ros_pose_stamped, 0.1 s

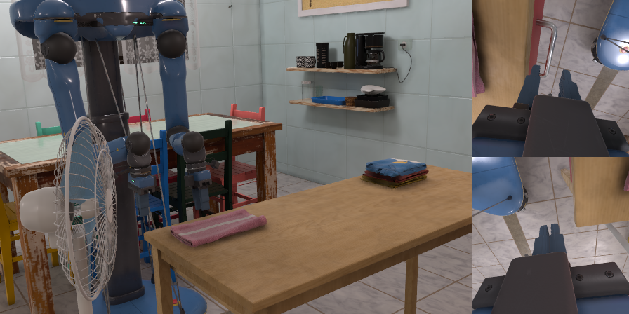R 434 -110 831, -3 0 -100, 100 1 -3, 5. L 431 109 801, 17 0 -99, -99 -1 -17, 32. Base. Camera 1888 -726 1348, -81 55 -22, 57 82 -4
right_pose: {position: {x: 0.4340, y: -0.1102, z: 0.8312}, orientation: {x: -0.702, y: -0.712, z: 0.011, w: 0.012}}
right_gripper: {position: 0.0046}
left_pose: {position: {x: 0.4313, y: 0.1091, z: 0.8005}, orientation: {x: -0.709, y: 0.700, z: -0.058, w: 0.060}}
left_gripper: {position: 0.0319}
base: {forward: 0.0000, left: 0.0000, turn_left: 0.000}

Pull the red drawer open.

right_pose: {position: {x: 0.4338, y: -0.1103, z: 0.8314}, orientation: {x: -0.702, y: -0.712, z: 0.011, w: 0.012}}
right_gripper: {position: 0.0073}
left_pose: {position: {x: 0.4276, y: 0.1140, z: 0.7819}, orientation: {x: -0.702, y: 0.699, z: -0.099, w: 0.097}}
